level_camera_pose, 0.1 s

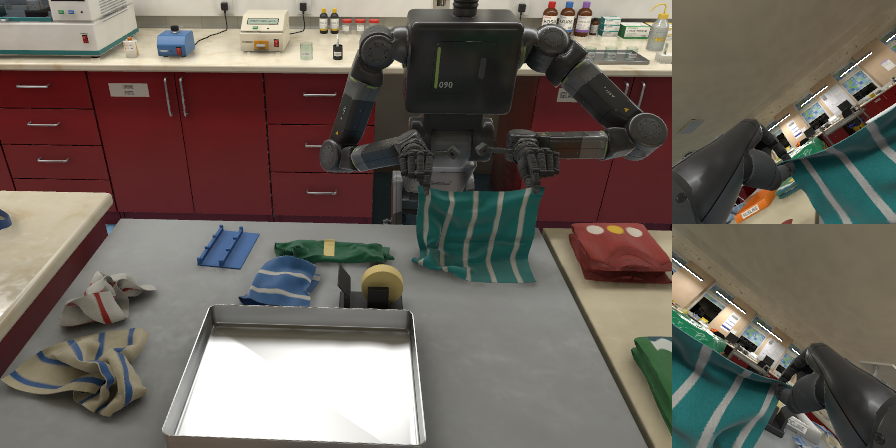R 192 572 1110, -4 52 -85, -2 -85 -52, 0, tips 15 42 123, 17 55 125, 6 45 63, -10 43 56, -22 42 51. L 432 566 1105, -4 52 -85, 2 85 52, 0, tips 17 -40 124, 17 -54 124, 7 -45 63, -10 -43 56, -22 -42 51. Base. Camera 1520, 0 51 86, 100 0 0
R548643528496552415498415448000t500500500i500500500m500500500r500500500l500500500 L608641526496552415502585552000t500500500i500500500m500500500r500500500l500500500 B500500500

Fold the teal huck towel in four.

R548638524496553415497415447000t501509496i501490496l501500500 L608636522t499489496i502510496r500501499
